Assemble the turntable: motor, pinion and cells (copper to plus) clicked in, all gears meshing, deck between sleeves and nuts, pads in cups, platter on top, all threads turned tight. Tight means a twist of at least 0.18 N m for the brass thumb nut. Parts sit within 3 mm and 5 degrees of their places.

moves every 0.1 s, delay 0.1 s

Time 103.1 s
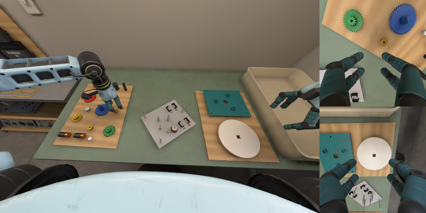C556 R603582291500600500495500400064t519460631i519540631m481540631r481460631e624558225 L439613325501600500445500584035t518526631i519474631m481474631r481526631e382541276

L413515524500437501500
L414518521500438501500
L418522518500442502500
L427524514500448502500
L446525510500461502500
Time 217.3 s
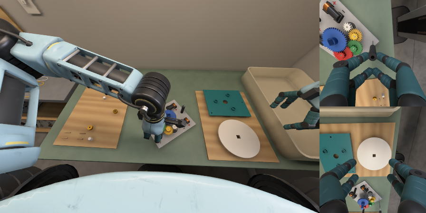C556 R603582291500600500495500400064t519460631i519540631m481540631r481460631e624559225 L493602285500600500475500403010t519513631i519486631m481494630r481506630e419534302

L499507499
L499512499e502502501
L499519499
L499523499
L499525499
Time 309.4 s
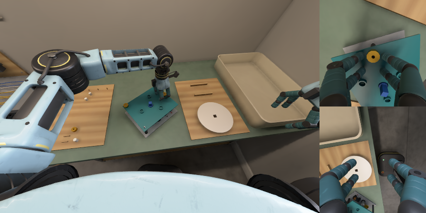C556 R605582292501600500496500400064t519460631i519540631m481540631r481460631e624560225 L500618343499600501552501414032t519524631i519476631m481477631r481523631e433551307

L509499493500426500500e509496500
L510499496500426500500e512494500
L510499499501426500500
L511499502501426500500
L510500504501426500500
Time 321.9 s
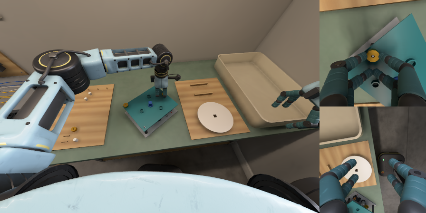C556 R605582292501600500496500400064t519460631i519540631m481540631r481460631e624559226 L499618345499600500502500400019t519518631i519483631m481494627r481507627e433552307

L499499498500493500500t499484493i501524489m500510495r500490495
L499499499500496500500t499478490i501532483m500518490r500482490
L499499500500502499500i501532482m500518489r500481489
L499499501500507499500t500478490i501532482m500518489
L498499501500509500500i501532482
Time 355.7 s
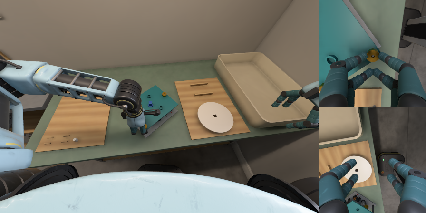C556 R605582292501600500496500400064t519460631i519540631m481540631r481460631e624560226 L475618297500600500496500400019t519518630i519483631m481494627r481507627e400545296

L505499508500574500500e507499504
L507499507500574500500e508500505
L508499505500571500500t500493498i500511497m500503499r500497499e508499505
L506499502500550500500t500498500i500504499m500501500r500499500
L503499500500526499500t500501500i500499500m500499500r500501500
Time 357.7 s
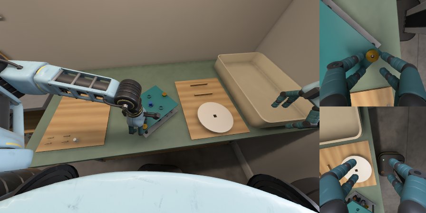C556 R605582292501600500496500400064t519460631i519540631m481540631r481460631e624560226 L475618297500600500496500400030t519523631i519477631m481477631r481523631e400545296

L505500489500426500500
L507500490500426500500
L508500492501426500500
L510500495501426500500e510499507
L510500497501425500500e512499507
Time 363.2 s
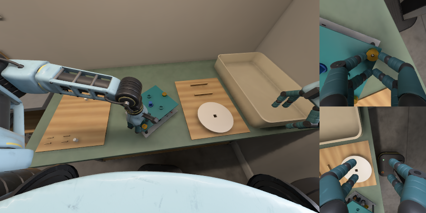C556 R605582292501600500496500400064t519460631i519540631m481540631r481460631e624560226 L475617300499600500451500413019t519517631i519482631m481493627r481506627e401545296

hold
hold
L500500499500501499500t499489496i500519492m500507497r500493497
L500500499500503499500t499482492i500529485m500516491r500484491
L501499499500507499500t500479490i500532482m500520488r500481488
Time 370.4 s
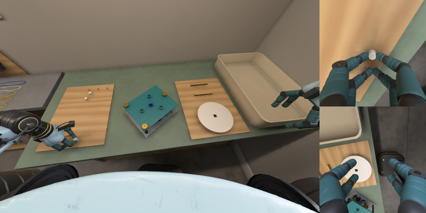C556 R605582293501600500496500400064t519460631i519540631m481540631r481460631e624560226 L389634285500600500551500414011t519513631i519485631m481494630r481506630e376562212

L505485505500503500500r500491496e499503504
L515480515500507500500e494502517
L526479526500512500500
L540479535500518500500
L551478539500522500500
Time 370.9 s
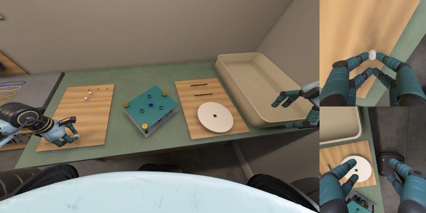C556 R605582293501600500496500400064t519460631i519540631m481540631r481460631e624560227 L393629290500600500544500410011t519513630i519485631m481494630r481506630e374563217

L560478537500524500500
L566478532500525500500
L570480525500526499500
L573481519500526499500
L574482516500526499500
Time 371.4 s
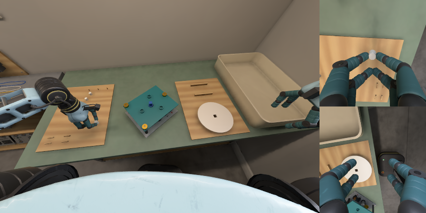C556 R605582293501600500496500400064t519460631i519540631m481540631r481460631e624560226 L418620305499600500511500401011t519513630i519486631m481494630r481506630e370555247

L575483516500526499500e529475575
L574485521500526499500e539474574
L573486525500526499500e547475569
L569490526500524498500e553482561
L563493525500522498500
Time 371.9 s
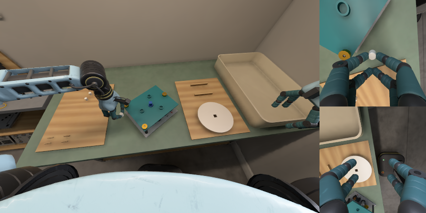C556 R605582292501600500496500400064t519460631i519540631m481540631r481460631e624560226 L450612313498600500472499404011t519513630i519486631m481494630r481506630e384544280

L549500520501517498500
L534505513501512498500
L518505507501507499500
hold
hold
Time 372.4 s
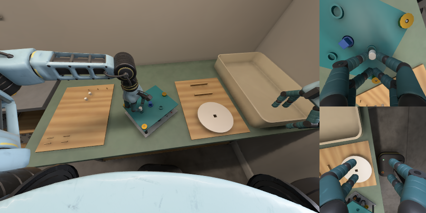C556 R605582292501600500496500400064t519460631i519540631m481540631r481460631e624560226 L470612321499600500450499413011t519513630i519486631m481494630r481506630e400542295

L499500500
hold
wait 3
L498500499
hold
hold
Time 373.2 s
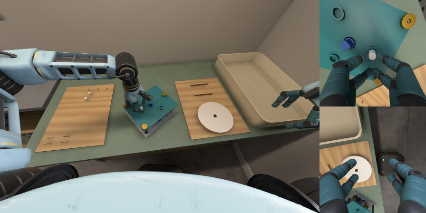C556 R605582292501600500496500400064t519460631i519540631m481540631r481460631e624560226 L470613322499600500449500414011t519513630i519486631m481494630r481506630e400542295

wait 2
L499501498
L498504498
L498505498
L499505498
L499505499
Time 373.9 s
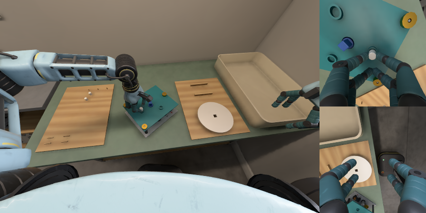C556 R605582292501600500496500400064t519460631i519540631m481540631r481460631e624560226 L470614321499600500449500414011t519513630i519486631m481494630r481506630e400543295

L499506499
L499506499
L499505499
L499502499
hold
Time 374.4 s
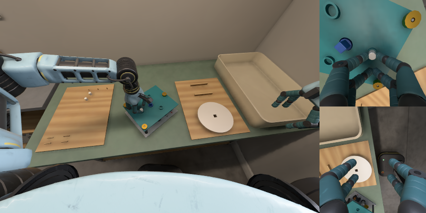C556 R605582292501600500496500400064t519460631i519540631m481540631r481460631e624560226 L470616321499600500450500414011t519513630i519486631m481494630r481506630e400544295

hold
Lt500496499i500506498m500505498r500495498
Lt500499500i500501500m500501500r500499500
Lt500502500i500498500m500498500r500502500
Lt500504500i500496500m500496500r500504500
Lt500507500i500494500m500489500r500510500
Lr500510500
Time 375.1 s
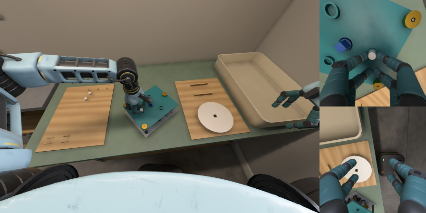C556 R605582292501600500496500400064t519460631i519540631m481540631r481460631e624560226 L470616321499600500449500414016t519515631i519483631m481492631r481508630e400544295

Lt500502500i500499499m500492500
Lr500504500
Lm500498500
Li500501500
L498496499r500501500
L497488499500498500500
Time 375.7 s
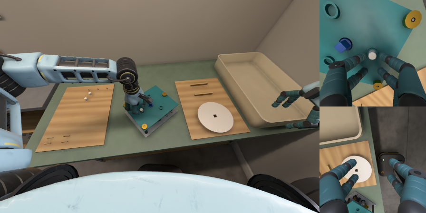C556 R605582292501600500496500400064t519460631i519540631m481540631r481460631e624560226 L470616321499600500449500414023t519519631i519480631m481482631r481518631e400544295

L491483501500492500500t500501500i500499500m500498500r500502500
L480483505500482500500
L466487510500469500500
L453492514500456500500e472498476
L445497516500448500500e469501472
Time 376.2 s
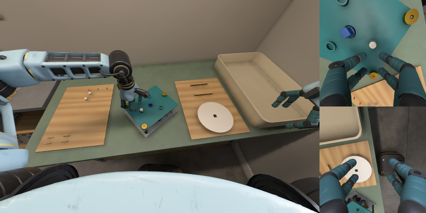C556 R605582292501600500496500400064t519460631i519540631m481540631r481460631e624560226 L464611323499600500466500406024t519520631i519480631m481480631r481520631e396542292

L442500517501443500500e472503472
L442503517501442500500e476505474
L443506518500442501500
L445507519500442501500
L447509520500442501500
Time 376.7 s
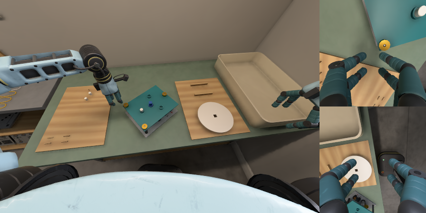C556 R605582292501600500496500400064t519460631i519540631m481540631r481460631e624560226 L441611331500600500546500411024t519520631i519480631m481480631r481520631e384544280

L448510522501442501500
L449511523501442501500
L450511524501442501500
L450512526500442501500e502501503
L450513528500442501500
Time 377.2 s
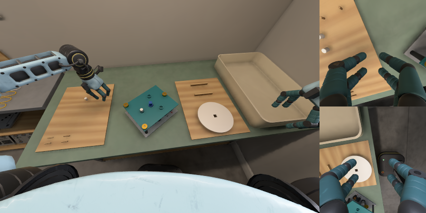C556 R605582292501600500496500400064t519460631i519540631m481540631r481460631e624560226 L418615341500600500598500479024t519520631i519480631m481480631r481520631e380547275

L451515529501442501500
L452516529501444501500
L455517528501448501500
L461516525501457501500
L472516519501468501500
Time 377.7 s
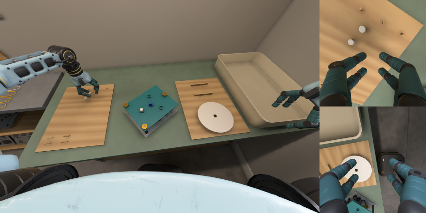C556 R605582292501600500496500400064t519460631i519540631m481540631r481460631e624560226 L397622353500600499580500560024t519520631i519480631m481480631r481520631e383549280

L483512512501480501500
L492507506501490501500
hold
hold
hold
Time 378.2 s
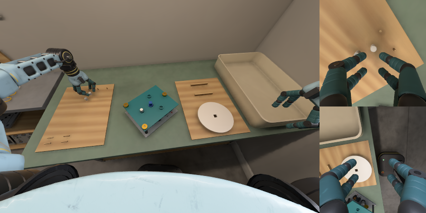C556 R605582292501600500496500400064t519460631i519540631m481540631r481460631e624560226 L389626359500600500558500582024t519520631i519480631m481480631r481520631e387552284

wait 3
L501500499
hold
hold
L501499499
hold
hold
L498503500
L496508502
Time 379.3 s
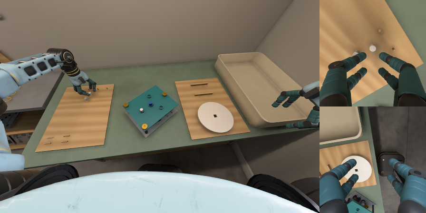C556 R605582292501600500496500400064t519460631i519540631m481540631r481460631e624560226 L390626359500600500558500581024t519520631i519480631m481480631r481520631e387552284

L496514502
L498517501
L499516499t500497499i500505499m500505499r500495499
L500513499t500496500i500504500m500504500r500496500
Lm500504500
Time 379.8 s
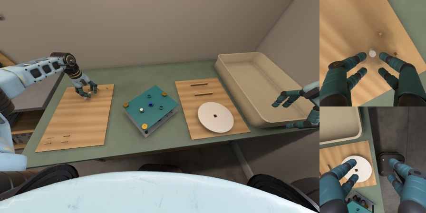C556 R605582292501600500496500400064t519460631i519540631m481540631r481460631e624560226 L389632360500600500558500581023t519520631i519480631m481480631r481520631e389554286

L500503499t500497501i500503501m500503501r500497501
Lt500496501i500504501m500504501r500496501
Lt500495500i500504500m500504500r500496500
Lt500499500i500501500m500505500r500495500
Lm500505500r500495500
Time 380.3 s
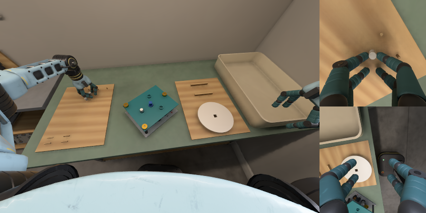C556 R605582292501600500496500400064t519460631i519540631m481540631r481460631e624560226 L389634360500600500558500581013t519514632i519485632m481486631r481514631e389555286

Lm500505500r500495500
Lm500505500r500495500
Lm500505500r500495500
Lt500496499i500505499m500503499r500497499
Lt500493497i500510496m500507496r500493496
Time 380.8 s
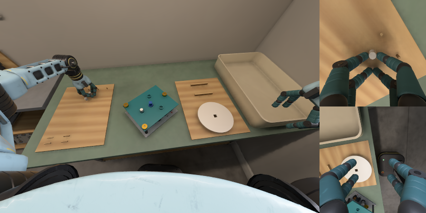C556 R605582292501600500496500400064t519460631i519540631m481540631r481460631e624560226 L389634360500600500558500581014t519515632i519485632m481493631r481507631e389555286

L501498499t500495498i500507497m500504497r500496497
L503492498500499500500i500506498r500497498
L507485498
L520481495500497500500i500507498
L534480493500496500500r500496498e498486498
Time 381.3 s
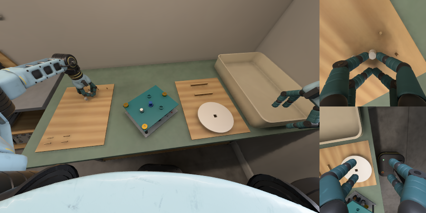C556 R605582292501600500496500400064t519460631i519540631m481540631r481460631e624560226 L390632359500600500558500582012t519513631i519485631m481494630r481507630e388554286

L550481490500494500500m500504498
L562480488500492500500t500495499i500509497m500505498r500495498
L569481487500491499500t500494498i500510496m500506497r500494497
L572481487500491499500i500511496m500508497r500493497
L573482486499491499500t500493497i500512495m500509496r500492496
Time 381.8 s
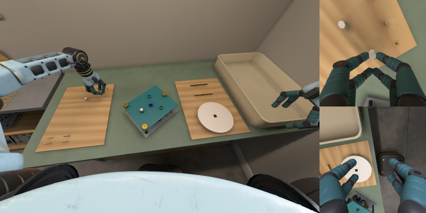C556 R605582292501600500496500400064t519460631i519540631m481540631r481460631e624560226 L410624356499600501550500587011t519513631i519486631m481494630r481506630e388549285

L573483486499491500500t500492497r500491496e520487517
L573484486499490500500e524486519
L572485486500490499500t500493497i500512495
L573485486500490499500
L572486486500491499500
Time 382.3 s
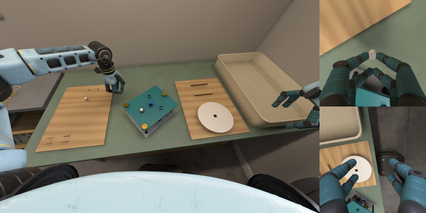C556 R605582292501600500496500400064t519460631i519540631m481540631r481460631e624560226 L442617350499600500537500593011t519513631i519486631m481494630r481506630e396543292

L573488486500491499500
L572489487500491499500
L568492487500491499500e545493519
L561495488500492499500
L547499491500494499500
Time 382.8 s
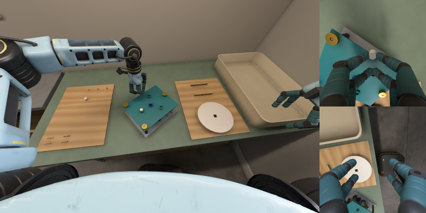C556 R605582292501600500496500400064t519460631i519540631m481540631r481460631e624560226 L473612345499600500524500597011t519513631i519486631m481494630r481506630e412540301

L532503493500496499500
L517504496
hold
hold
hold
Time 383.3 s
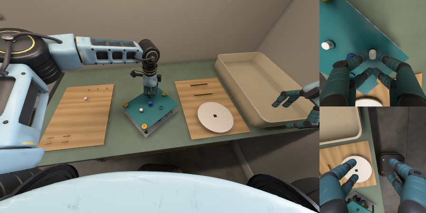C556 R605582292501600500496500400064t519460631i519540631m481540631r481460631e624560226 L487612342499600500518500598011t519513631i519486631m481494630r481506630e423540304

hold
hold
L498499499
L497499499
hold
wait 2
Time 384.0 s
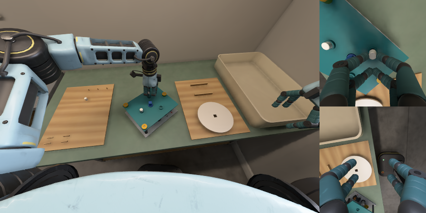C556 R605582292501600500496500400064t519460631i519540631m481540631r481460631e624560226 L487612342500600500518500598011t519513631i519486631m481494630r481506630e422540304

hold
L499501499
L500503499
L500505499
L500505499
L500504499
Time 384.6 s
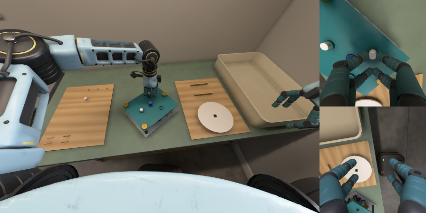C556 R605582292501600500496500400064t519460631i519540631m481540631r481460631e624560226 L487613342500600500518500598011t519513631i519486631m481494630r481506630e422540304

L499505499
L499506499
L499506499
hold
L499502499
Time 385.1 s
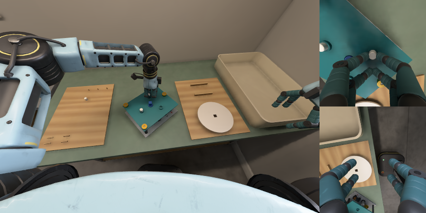C556 R605582292501600500496500400064t519460631i519540631m481540631r481460631e624560226 L487616342500600500518500598011t519513631i519486631m481494630r481506630e423541305

hold
hold
hold
Lt500495498i500509496m500506497r500494497
Lt500499499i500503499m500502499r500498499
Lt500501500i500499500m500499500r500501500
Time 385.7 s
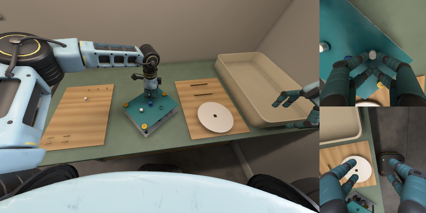C556 R605582292501600500496500400064t519460631i519540631m481540631r481460631e624560226 L487616342500600500518500598011t519513631i519486631m481494630r481506630e423541305

Lt500503500i500496500m500497500r500503500
Lt500505500i500495500m500493500r500507500
Lt500506500i500494500m500490500r500510500
Lt500502500i500498500m500491501r500509501
L499499499m500493501
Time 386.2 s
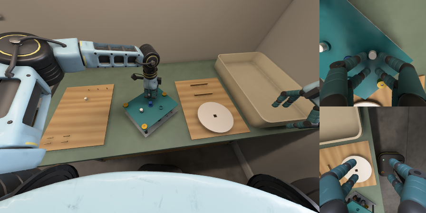C556 R605582292501600500496500400064t519460631i519540631m481540631r481460631e624560226 L487616342500600500518500598023t519520631i519480631m481486630r481514630e423541305

hold
Lr500502500
L498497499
L497490500500499500500r500501500
L492483500500498500500t500501500i500499500m500499500r500501500
L479480502500494500500r500501500
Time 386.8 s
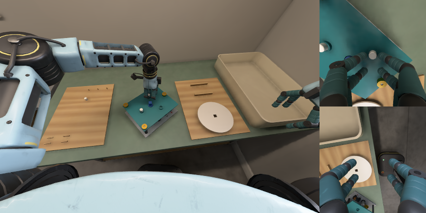C556 R605582292501600500496500400064t519460631i519540631m481540631r481460631e624560226 L487615342500600500518500598022t519519631i519480631m481481631r481519631e422541304

L464482504500489500500m500499500
L446489506500484500500
L434495508500480500500
L426501509500479500500
L424505509500478500500e459501477
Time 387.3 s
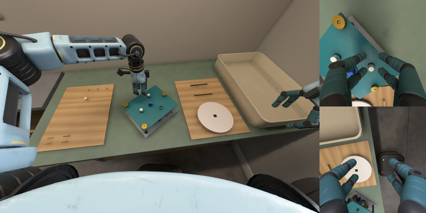C556 R605582292501600500496500400064t519460631i519540631m481540631r481460631e624560226 L470609345500600500500500600024t519520631i519480631m481480631r481520631e410538300

L424508509500478500500e462504476
L424509509500477501500
L424512509500477501500
L424513509500477501500
L423515509500478501500
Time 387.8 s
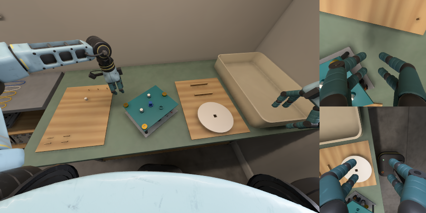C556 R605582292501600500496500400064t519460631i519540631m481540631r481460631e624560226 L438612349500600500467500594024t519520631i519480631m481480631r481520631e393541289

L424515508500478501500
L424516508500478501500
L426518508500478501500e492509492
L430519508500480501500e496509496
L438518507501482501500e499509501
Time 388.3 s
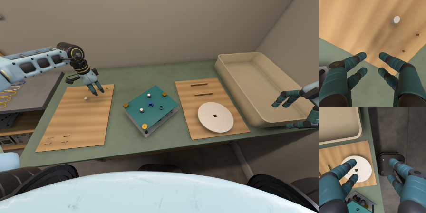C556 R605582292501600500496500400064t519460631i519540631m481540631r481460631e624560226 L406619353500600500438500578024t519520631i519480631m481480631r481520631e385546282

L452516505501486501500
L467513503501491501500
L483508502501495501500
hold
hold
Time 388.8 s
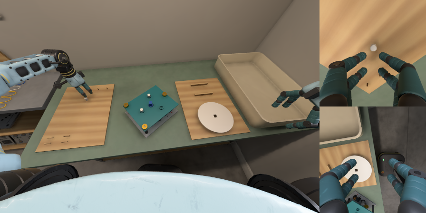C556 R605582292501600500496500400064t519460631i519540631m481540631r481460631e624560226 L386626356500600500424500565024t519520631i519480631m481480631r481520631e385550282

L500499499500500500500
hold
hold
L500504497
L499509496
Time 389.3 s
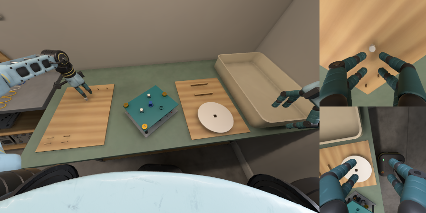C556 R605582292501600500496500400064t519460631i519540631m481540631r481460631e624560226 L386626356500600500424500564024t519520631i519480631m481480631r481520631e385550282

L499515496
L499518497i500501500m500501500
L500517498t500497499i500506498m500506498r500494498
L500513499t500496500i500505500m500505500r500496500
Li500504500m500505500
